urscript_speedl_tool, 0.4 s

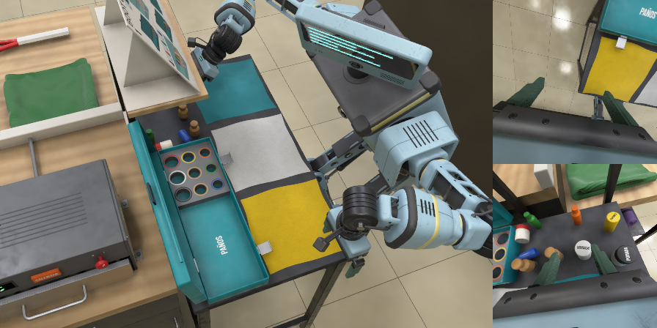R -148 1181 1108, -66 71 -27, -38 0 93, 60. L 266 1049 467, 0 100 0, -35 0 94, 110. Base. Camera 1278, 4 83 56, 100 -5 0

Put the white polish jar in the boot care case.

speedl(in_tool([-0.031, 0.040, 0.012, 0.00, 0.00, 0.00]), a=5) # right
rq_move(117) # right
speedl(in_tool([0.000, 0.000, 0.000, 0.00, 0.00, 0.00]), a=5) # left
rq_move(0) # left
set_base([0.000, 0.000, 0.000])
